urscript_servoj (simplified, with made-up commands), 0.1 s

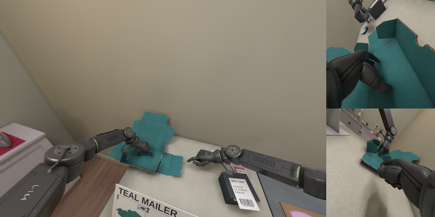R joints 47 68 -79 96 137 -31 -80, 454 -235 850, 8 31 -95, 44 84 31, 0, tips 27 67 79, 24 93 102, 5 33 57, -8 31 51, -19 31 48. L joints 73 17 -108 48 136 -53 -88, 563 64 813, 0 1 -100, 13 99 1, 48, tips 12 1 104, 13 -83 105, 5 -37 62, -8 -33 55, -18 -33 50. Torso joints 761. Base. Camera 139 -11 1451, 83 -8 -55, -10 -100 0
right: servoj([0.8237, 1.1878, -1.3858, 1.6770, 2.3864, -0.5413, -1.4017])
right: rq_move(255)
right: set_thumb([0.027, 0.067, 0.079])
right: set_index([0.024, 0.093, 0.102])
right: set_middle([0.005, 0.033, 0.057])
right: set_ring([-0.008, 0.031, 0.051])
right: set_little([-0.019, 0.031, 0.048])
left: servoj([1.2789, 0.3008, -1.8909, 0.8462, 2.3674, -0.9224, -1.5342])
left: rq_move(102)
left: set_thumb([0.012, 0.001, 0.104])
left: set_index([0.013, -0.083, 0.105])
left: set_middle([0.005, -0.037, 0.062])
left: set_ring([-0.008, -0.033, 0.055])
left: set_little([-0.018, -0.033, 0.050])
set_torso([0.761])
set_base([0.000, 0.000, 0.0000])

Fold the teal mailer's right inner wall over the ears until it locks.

right: servoj([0.8260, 1.1538, -1.3763, 1.6197, 2.4048, -0.5931, -1.4403])
right: set_thumb([0.028, 0.066, 0.080])
right: set_middle([0.005, 0.033, 0.054])
right: set_ring([-0.008, 0.031, 0.050])
right: set_little([-0.019, 0.031, 0.046])
left: servoj([1.2800, 0.2991, -1.8978, 0.8428, 2.3607, -0.9214, -1.5266])
left: rq_move(156)
left: set_thumb([0.015, -0.008, 0.105])
left: set_index([0.013, -0.067, 0.107])
left: set_little([-0.017, -0.033, 0.049])
set_base([0.000, 0.000, -0.0002])
